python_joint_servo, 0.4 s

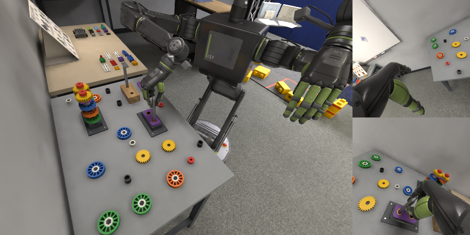R joints 106 28 -101 113 -119 90 -62, 504 -82 133, 14 11 -98, 87 -49 7, 1, tips 14 33 124, 17 55 126, 6 44 65, -10 41 58, -21 38 54. L joints 117 71 -75 112 89 -97 40, 417 328 308, 0 0 -100, -100 0 0, 96, tips 15 12 123, 21 -106 124, 4 -106 125, -13 -107 122, -28 -104 102. Torso joints 338. Base. Camera 874 250 565, -60 -36 -71, -57 82 7
right.servo_j([1.858, 0.493, -1.764, 1.966, -2.078, 1.577, -1.086])
right.gripper.move(0.001)
right.move_thumb(0.014, 0.033, 0.124)
right.move_index(0.017, 0.055, 0.126)
right.move_middle(0.006, 0.044, 0.065)
right.move_ring(-0.010, 0.041, 0.058)
right.move_little(-0.021, 0.038, 0.054)
left.servo_j([2.046, 1.244, -1.304, 1.950, 1.562, -1.689, 0.698])
left.gripper.move(0.096)
left.move_thumb(0.015, 0.012, 0.123)
left.move_index(0.021, -0.106, 0.124)
left.move_middle(0.004, -0.106, 0.125)
left.move_ring(-0.013, -0.107, 0.122)
left.move_little(-0.028, -0.104, 0.102)
torso.move(0.338)
base.move(0.000, 0.000, 0.000)

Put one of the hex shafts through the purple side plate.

right.servo_j([1.858, 0.492, -1.764, 1.965, -2.078, 1.577, -1.086])
right.gripper.move(0.005)
right.move_thumb(0.014, 0.030, 0.124)
right.move_index(0.017, 0.058, 0.126)
right.move_ring(-0.010, 0.040, 0.059)
right.move_little(-0.020, 0.038, 0.054)
